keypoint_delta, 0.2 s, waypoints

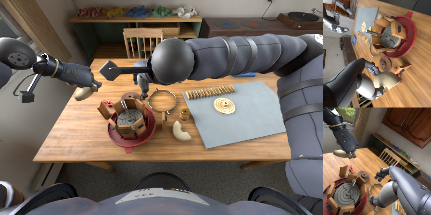R -71 283 292, -21 97 10, -33 -17 93, 52, tips 15 13 124, 24 80 126, 7 80 126, -10 40 66, -21 39 60. L -312 348 367, -26 84 48, -97 -24 -9, 35, tips 14 -18 124, 24 -69 125, 6 -68 125, -10 -42 56, -22 -41 51. Base. Camera 569, 0 80 60, 100 0 0

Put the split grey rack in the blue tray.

R478533498480496490499498505t499500500i500500500r500500500l500500500 L500500500514503501486496498t501487497i499508498m500505498r500500500l501500500 B500500500
